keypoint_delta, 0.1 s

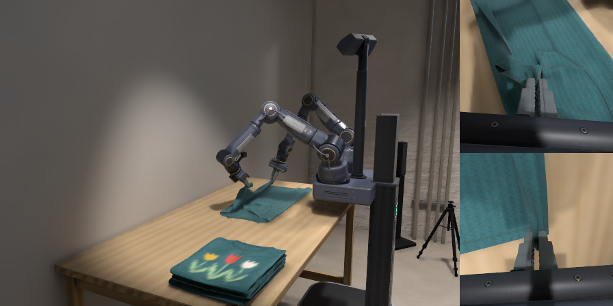R 274 548 2416, -31 93 17, -82 -36 44, 6. L 86 466 1939, 49 69 53, 57 21 -79, 4. Base. Camera 604, 0 16 99, 100 0 0

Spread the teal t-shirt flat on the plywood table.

R509505496498499501492495504 L517510496505507484506503494 B500500500
